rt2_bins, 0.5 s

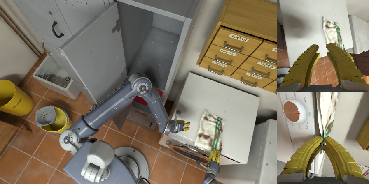R 556 -484 856, 95 21 -24, 24 5 97, 2. L 552 -207 976, 59 -42 -68, 11 -80 59, 22. Camera 132 -128 2229, 31 25 -92, 60 -80 -1

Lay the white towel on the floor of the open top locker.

0 120 127 130 128 128 130 222 128 128 128 128 128 128 208
